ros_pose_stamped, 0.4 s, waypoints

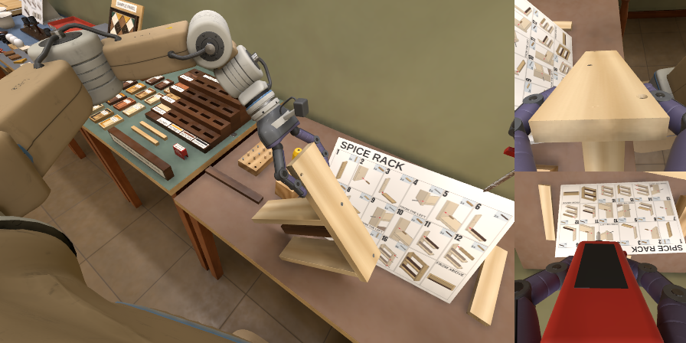R 463 -150 506, 24 1 -97, 10 99 4, 34, tips 0 -27 145, 0 24 146. L 411 113 348, -9 -75 -65, -99 11 0, 72, tips 0 45 146, 0 -44 146. Base. Camera 85 41 712, 57 35 -74, 52 -86 0
right_pose: {position: {x: 0.4633, y: -0.1503, z: 0.5061}, orientation: {x: 0.051, y: 0.991, z: 0.012, w: 0.121}}
right_gripper: {position: 0.0344}
right_thumb: {thumb_x: 0.0000, thumb_y: -0.0269, thumb_z: 0.1446}
right_index: {index_x: 0.0000, index_y: 0.0241, index_z: 0.1458}
left_pose: {position: {x: 0.4109, y: 0.1128, z: 0.3476}, orientation: {x: 0.606, y: -0.678, z: 0.276, w: 0.312}}
left_gripper: {position: 0.0722}
left_thumb: {thumb_x: 0.0000, thumb_y: 0.0446, thumb_z: 0.1455}
left_index: {index_x: 0.0000, index_y: -0.0442, index_z: 0.1461}
base: {forward: 0.0000, left: 0.0000, turn_left: 0.000}

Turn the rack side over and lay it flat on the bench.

right_pose: {position: {x: 0.4631, y: -0.1505, z: 0.5069}, orientation: {x: 0.051, y: 0.991, z: 0.012, w: 0.120}}
right_gripper: {position: 0.0194}
right_thumb: {thumb_x: 0.0000, thumb_y: 0.0133, thumb_z: 0.1244}
right_index: {index_x: 0.0000, index_y: -0.0271, index_z: 0.1107}
left_pose: {position: {x: 0.4000, y: 0.0280, z: 0.3318}, orientation: {x: 0.605, y: -0.678, z: 0.277, w: 0.314}}
left_gripper: {position: 0.0573}
left_thumb: {thumb_x: 0.0000, thumb_y: 0.0003, thumb_z: 0.1314}
left_index: {index_x: 0.0000, index_y: 0.0182, index_z: 0.1180}
